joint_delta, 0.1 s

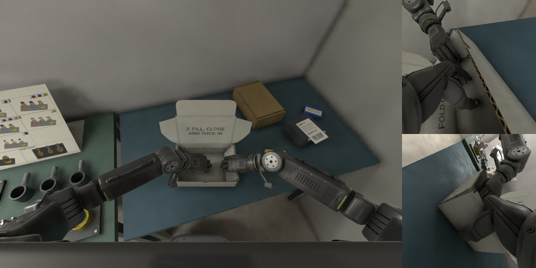R joints 17 45 -53 96 80 -37 -80, 406 -123 23, 31 13 -94, -6 99 12, 34, tips 13 16 104, 18 63 105, 3 63 105, -10 63 103, -23 64 92. L joints 26 29 -65 94 48 -42 -39, 405 7 15, 22 -1 -98, -9 100 -3, 44, tips 11 -11 104, 18 -67 105, 3 -67 105, -10 -68 102, -23 -69 92. Torso joints 846. Base. Head 0 56. Camera 120 -1 704, 56 0 -83, 0 -100 0

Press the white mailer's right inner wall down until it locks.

R504497500496501497500499t500500500i500498500m500499500r500500500l500499500 L500499496482523520476500t504500501i500500500m500500500r500500500l500500500 T499 B500500500
